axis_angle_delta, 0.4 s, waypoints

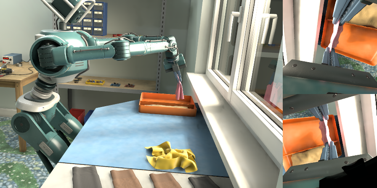R 641 88 913, 34 31 -89, 93 1 36, 3. L 641 177 911, 34 -6 -94, -94 -1 -34, 4. Base. Camera 525 -1398 1242, -5 96 -28, 100 7 6

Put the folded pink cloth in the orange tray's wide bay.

right position: 0.0 -0.1 0.0; rotation: 0.89 -0.06 -0.46 0.2; gripper: 0.0
left position: 0.0 -0.1 0.0; rotation: 0.87 -0.15 -0.48 0.2; gripper: 0.0
base: 0.0 1.4 0.0
